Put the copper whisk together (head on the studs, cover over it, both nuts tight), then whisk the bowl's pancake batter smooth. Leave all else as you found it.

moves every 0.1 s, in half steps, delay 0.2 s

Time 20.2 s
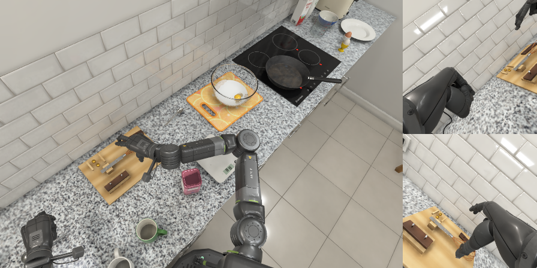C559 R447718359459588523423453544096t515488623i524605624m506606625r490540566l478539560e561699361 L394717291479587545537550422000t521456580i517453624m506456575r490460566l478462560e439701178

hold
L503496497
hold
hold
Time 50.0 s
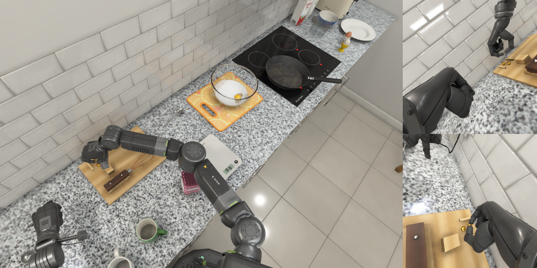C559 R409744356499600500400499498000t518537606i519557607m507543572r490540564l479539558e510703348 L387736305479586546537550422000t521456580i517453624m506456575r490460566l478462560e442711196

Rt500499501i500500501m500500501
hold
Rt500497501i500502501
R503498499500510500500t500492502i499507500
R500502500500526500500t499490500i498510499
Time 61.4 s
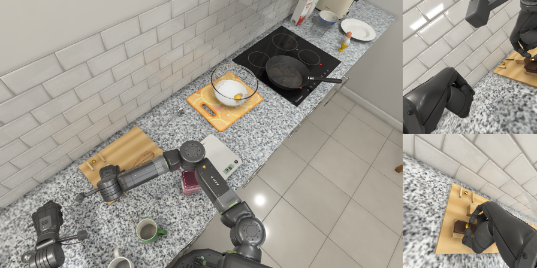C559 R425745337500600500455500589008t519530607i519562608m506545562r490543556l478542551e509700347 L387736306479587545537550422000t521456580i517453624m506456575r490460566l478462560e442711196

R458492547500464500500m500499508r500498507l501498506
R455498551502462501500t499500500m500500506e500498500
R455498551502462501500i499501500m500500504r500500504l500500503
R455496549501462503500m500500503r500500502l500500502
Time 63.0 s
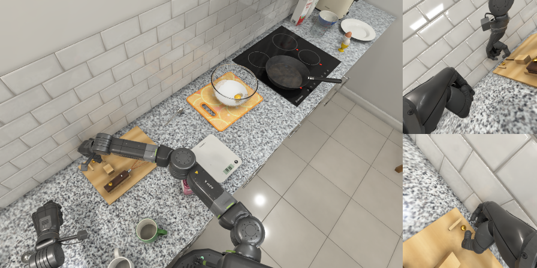C559 R400751364500600500409500540015t517526606i517568608m506543574r490540566l478539559e500705340 L387736305479586546537550422000t521456580i517453624m506456575r490460566l478462560e442711195

hold
R503514499
R503530499
R503534497
R501524496
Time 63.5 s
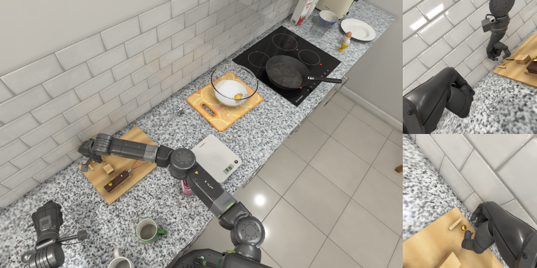C559 R401754364500600500409500541015t517526606i517568608m506543574r490540566l478539559e500706340 L387736305479587546537550422000t521456580i517453624m506456575r490460566l478462560e442711195

R501518496
R501514498
R501508498500498500500
hold
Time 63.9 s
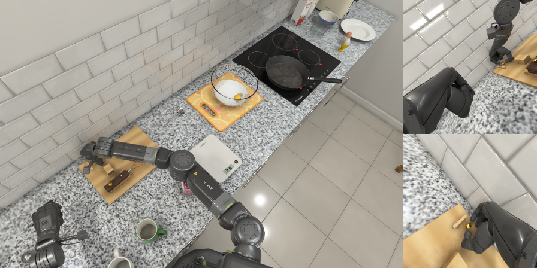C559 R400758364500600500409500541015t517526606i517568608m506543574r490540566l478539559e500709339 L387736305479587546537550422000t521456580i517453624m506456575r490460566l478462560e442711195

R503498497
hold
hold
hold
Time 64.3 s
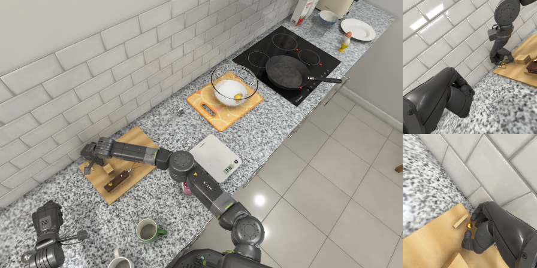C559 R400759364500600500408500540015t517526606i517568608m506543574r490540566l478539559e500709339 L387736305479587546537550422000t521456580i517453624m506456575r490460566l478462560e442711195

Rt500506500i501494500
Rt500511500i501489500
Rt500502499i500498499
Rt501503498i501497498m500500498r500500498l501500499
Rt501506497i501495496m500500497r500500497l501500497
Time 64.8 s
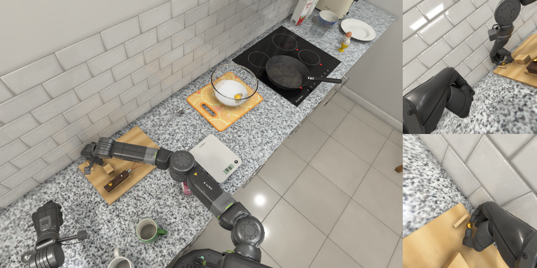C559 R400759364500600500408500540004t517533606i518562608m506543574r490540566l478539559e500709339 L387736305479587546537550422000t521456580i517453624m506456575r490460566l478462560e442711195

Rt501508497i501493497m500500497r500500497
Rt500507497i501493497m500500497r500500497l501500497
Rm500500497r500500497
R501482496t500507497i501492497m500500497r500500497l500500498e497486497
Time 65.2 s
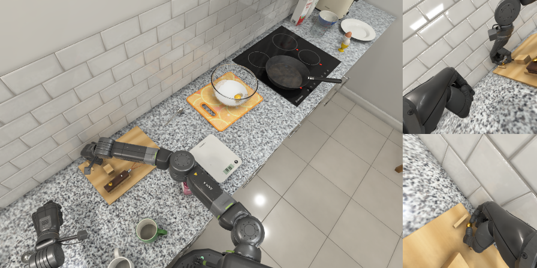C559 R400759364500600500408500540002t518535605i518561607m506543570r490540562l479540556e500709339 L387736305479587546537550422000t521456580i517453624m506456575r490460566l478462560e442711195

R501456496t501508497m500500497r500500497l500500498
R506432495m500500497l500500498
R516426490t501509496i501491496m500500497r500501498l500501498
R529436482
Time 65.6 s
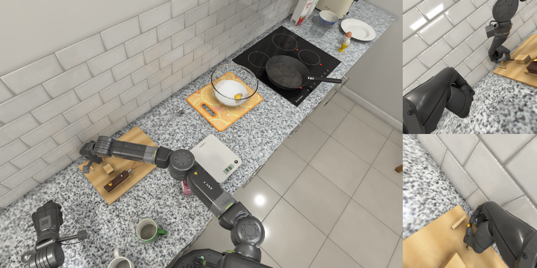C559 R400753364500600500408500540002t518535606i518560607m506543566r490540559l479540553e500705340 L387736306479587546537550422000t521456580i517453624m506456575r490460566l478462560e442711195

R546458473500498500500i502491496m500501498r500501498l500501499
R561480467500496500500
R566492462500496500500
R567496460498496499500m500501499r499501499l500501499
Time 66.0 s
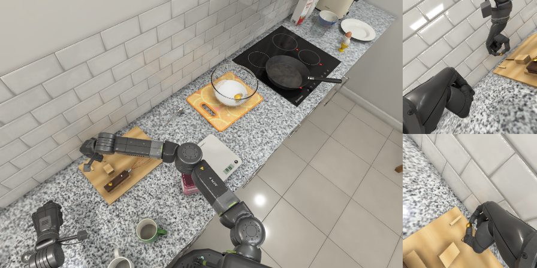C559 R408744360500600501408500539002t517535606i519560608m506544564r491541557l479541552e509702347 L387736305479587546537550422000t521456580i517453624m506456575r490460566l478462560e442711195

R567498460498496499500e559496531
R565498460498496499500
R565498460501494498500
R565500462
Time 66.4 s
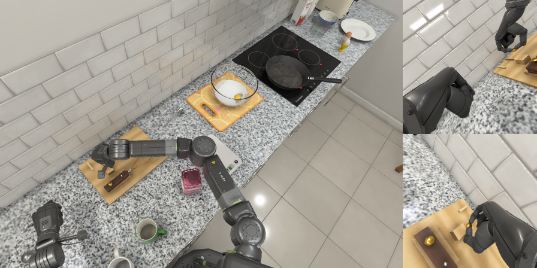C559 R421744353499600500407499536003t517535606i519560608m506545563r490542556l478542551e522702354 L387736305479587546537550422000t521456580i517453624m506456575r490460566l478462560e443711196

R561498465501496498500
R552498468
R541500475498498499500
R526506483498498499500
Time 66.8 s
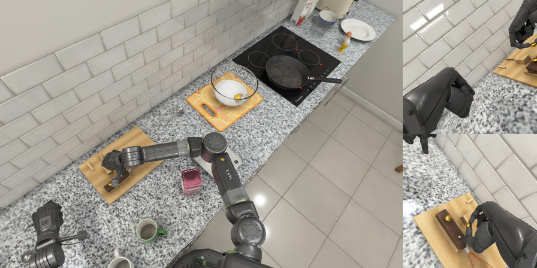C559 R432744346500600501406500534003t517535606i519560608m506545563r490542556l478542551e532702357 L387736305479587546537550422000t521456580i517453624m506456575r490460566l478462560e443711196

R514514490
R504514495
hold
R501500498
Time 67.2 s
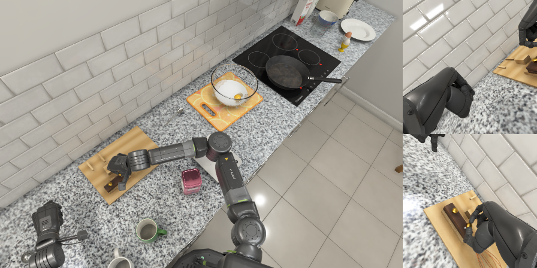C559 R436747344500600500406500533003t517535606i519560608m506545563r490542556l478542551e535703358 L387736305479587546537550422000t521456580i517453624m506456575r490460566l478462560e443711196

hold
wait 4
R503500499
hold
R504500499
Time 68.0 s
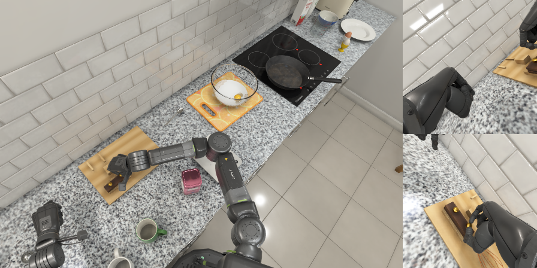C559 R436747344500600500406500533003t517535606i519560608m506545563r490542556l478542551e535703358 L387736305479587546537550422000t521456580i517453624m506456575r490460566l478462560e443711196

R503498499
hold
hold
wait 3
Rt502509495r500501500
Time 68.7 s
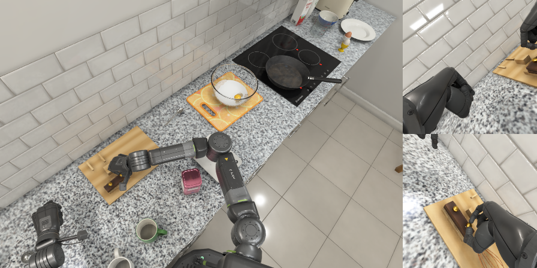C559 R436748345500600500406500533003t517535606i519560608m506545563r490542556l478542551e535703358 L387736305479587546537550422000t521456580i517453624m506456575r490460566l478462560e443711196

R501498498
R499500497
R501504496
R501506496
R503508497
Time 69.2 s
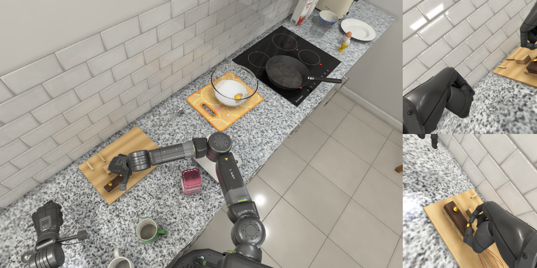C559 R436748345500600500406500533003t518535606i519560608m506545563r490543556l478542551e535704358 L387736305479587546537550422000t521456580i517453624m506456575r490460566l478462560e443711196

R501506498
hold
hold
hold
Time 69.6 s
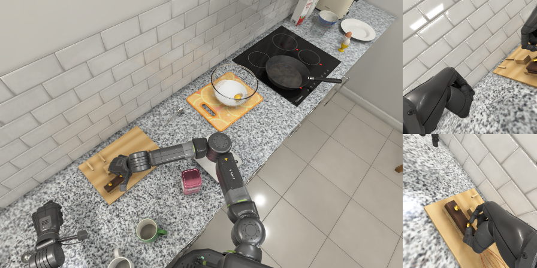C559 R436749344500600500406500533003t518534606i519560608m506545563r490543556l478542551e535704358 L387736305479586546537550422000t521456580i517453624m506456575r490460566l478462560e443711196

L527498515500506500500
L553498531500510500500
L574498544500514500500
L572498544500512500500
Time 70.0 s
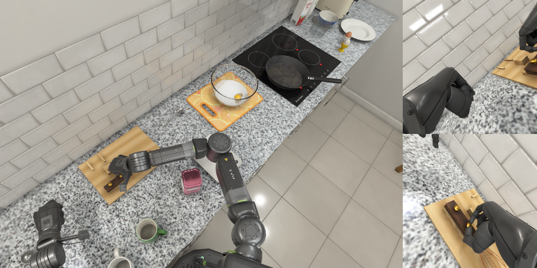C559 R436749344500600500406500533003t518534606i519559608m506545563r490543556l478542551e535704358 L391736308481587546534550421000t521456580i517453624m506456575r490460566l478462560e443712197

L572498544500514500500
L572496544500514500500
L571496541500514500500
L573496542500514500500e510494528
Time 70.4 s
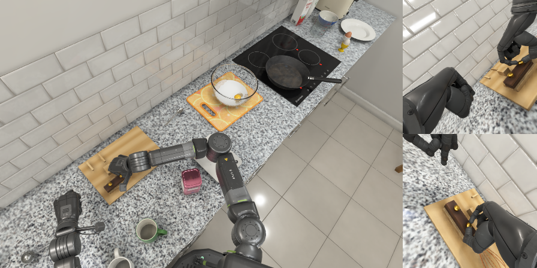C559 R436749344500600500406500533003t518534606i519559608m506545563r490543556l478542551e535704358 L405736317485587548527550418000t521456580i517453624m506456575r490460566l478462560e444712201

L569500541500514500500e509484530
L567502540500512500500e509480530
Re500494500 L551516531500510500500e511496524
L534530519
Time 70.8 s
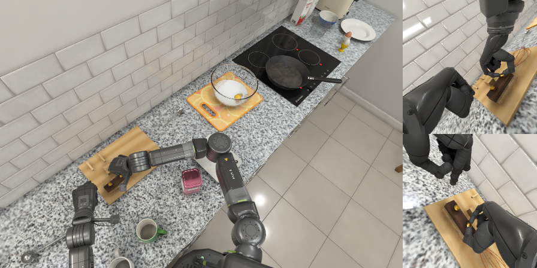C559 R436749344500600500406500533003t518534606i519559608m506545563r490543556l478542551e535704358 L419737326489587548520550415000t521456580i517453624m506456575r490460566l478462560e446710206

L515536507
L506534500
L501526496
L501522496
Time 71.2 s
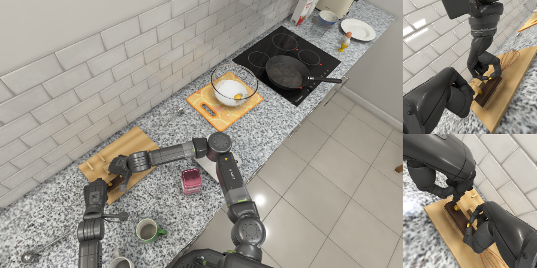C559 R436749344500600500406500533003t518534606i519559608m506545563r490543556l478542551e535703358 L423743329490587549517550415000t521456580i517453624m506456575r490460566l478462560e448713208

L501512498
hold
hold
hold
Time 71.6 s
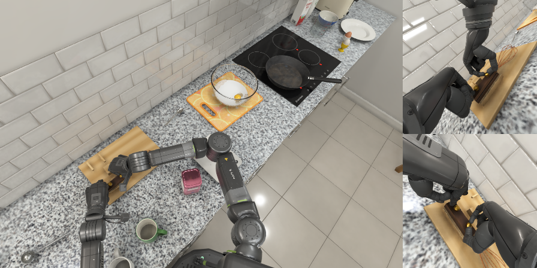C559 R436749344500600500406500533003t518534606i519559608m506545563r490543556l478542551e535703358 L423746329490587549517550415000t521456580i517453624m506456575r490460566l478462560e448715209

L501498496
L501504496
L501508496
L501512496
L503516497
L501518496i500499500
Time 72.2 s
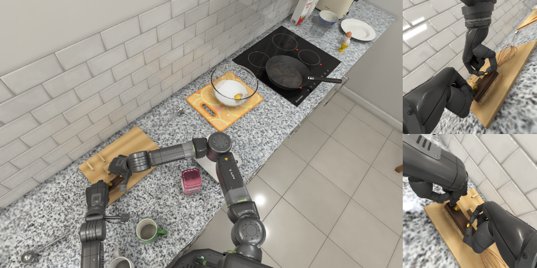C559 R436749344500600500406500533003t518534606i519559608m506545563r490543556l478542551e535703358 L423747329490587549517550415000t521456580i517453624m506456575r490460566l478462560e448715208

L501520498
L500522500i500499500
L501524498i500498501
hold
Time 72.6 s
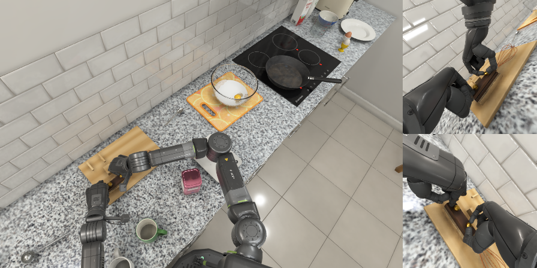C559 R436749344500600500406500533003t518534606i519560608m506545563r490543556l478542551e535703358 L423747329490586550517551416000t521456580i517453624m506456575r490460566l478462560e448716208

hold
Li500501500
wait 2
R501500496500540500500t502513494i502488493 L500526500i500502499
R503500497500582500500t502514493
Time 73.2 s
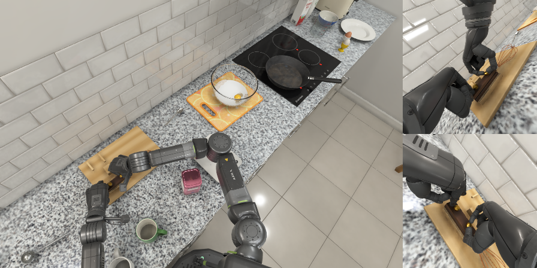C559 R436749344500600500406500533003t518534606i519560608m506545563r490543556l478542551e535703358 L423747329490586550517551416000t521456580i517450625m506456575r490460566l478462560e448716208

R501500496500608500500i502487492 Li500502499
R501500496500612500500e417498470 Li501505498
R499500496501612498500 Li501504499
R497500495503606499500
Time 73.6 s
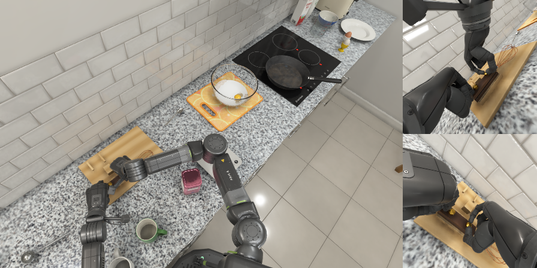C559 R437749344500600499434500575002t519535606i523560608m506545563r490543556l478542551e525704355 L423747329490586551517552416000t521456580i517450625m506456575r490460566l478462560e448717208

R495500494503572499500 Li501506498
R497500497 Li500504499
R498500499500508500500t505514492i496486491 L502528501i500505498
R498500499
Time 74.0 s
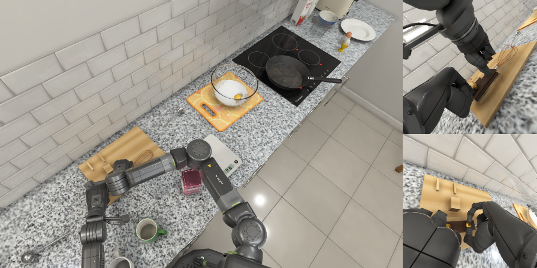C559 R437749344500600500486500599002t517535606i525559608m506545563r490543556l478542551e513704349 L423747329490586551517552416000t521456580i517450625m506456575r490460566l478462560e448717208

Li500503499
R501498498500498500500t500507497i502492496 Li500504499
R503500499500496500500t498500500i504499500
R503500499500470500500t498499500i503501500
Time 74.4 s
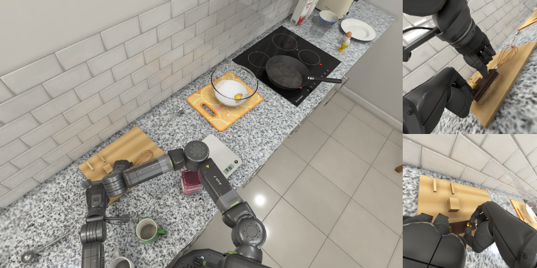C559 R436749344500600500487500599003t520535606i518560608m506545563r490543556l478542551e512704349 L423747329490586551517552416000t521456580i517451625m506456575r490460566l478462560e448717208

R501500498500430500500t499498500i502502500e557492531 Li501505498
R500500500500396500500t499497500i501502500
R497498501500382500500t500496500i501502500m500500501 Li501506498
R497498501500382500500i501503500r500500501l500500501
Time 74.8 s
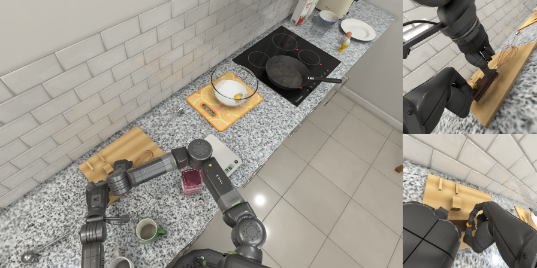C559 R437749344500600500459500591005t519534606i522562608m506545563r490543556l478542551e522703354 L423747329490586551517552416000t521456580i517450625m506456575r490460566l478462560e448717208

R496498501499386502500t500498500e569498522
R497498501499390502500i500501500 Li501507498
R495496503499398502500i499500500m500499501r500499501l500499501
R495498503499404502500t499499500i497500500m500499505r500498504l500500502
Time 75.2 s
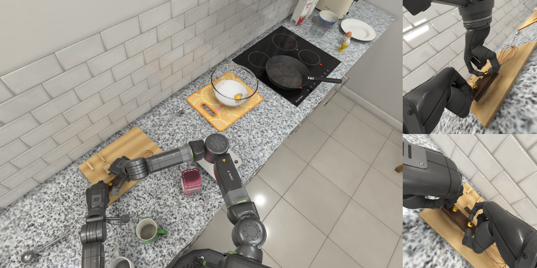C559 R437749344501600501407501537010t518530606i523566608m506545564r490543557l478542552e535703359 L423747329490586551517552416000t521456580i517451625m506456575r490460566l478462560e448717208

R495498503497406501500i497500500m500498507r500499504l501498504 Li501507497
R496498501500406500500i496500499m500499507l501499503 Li501508497
R496498499500400500500i498499500m500500505r500500502l501498504
R495498496500394500500i498499500m500500503r500500502l501499504
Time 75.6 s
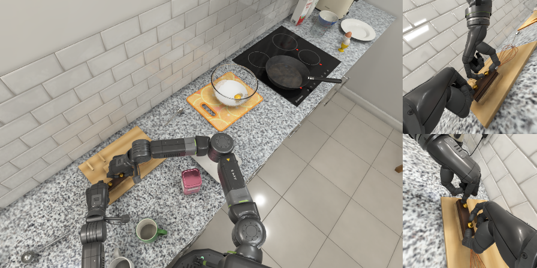C559 R436749344500600500404500474010t518529606i520566608m506543570r490541561l478540555e535706358 L423747329490586551517552416000t521456580i517451625m506456575r490460566l478462560e448717208

R495500496499398502500m500500502r500500502e417506470
R497498495499430502500r500500502l500500502 Li501509497
R499498497r500500502
hold
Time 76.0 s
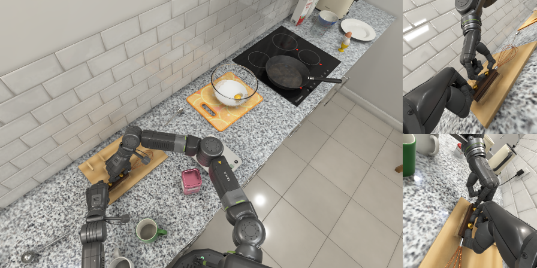C559 R435749344500600500440500420009t517529606i517565608m506543574r490541563l479539559e521707353 L423747329490586551517552416000t521456580i517451625m506456575r490460566l478462560e448717208

Rr500499501 Li501507497
Rr500499501
Li501507497
Li501507497
